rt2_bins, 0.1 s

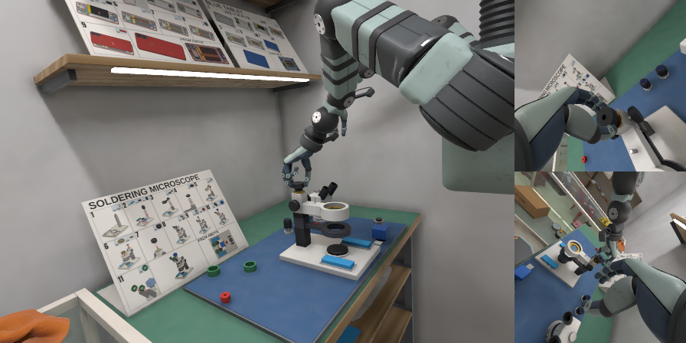R 471 -238 344, -1 0 -100, 9 100 0, 42, tips 13 12 104, 20 67 105, 6 67 105, -8 34 55. L 506 -22 224, 0 0 -100, -98 -18 0, 30, tips 13 -18 104, 20 -61 105, 5 -61 105, -8 -34 52. Base. Camera 41 677 420, 65 -74 -18, -76 -65 -11

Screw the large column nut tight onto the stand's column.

0 128 128 128 128 128 128 122 128 128 128 128 128 128 128 128 128 128 128 128 128 128 128 128 128 112 209 128 128 128 128 128 128 128 128 128 128 128 127 128 128 128
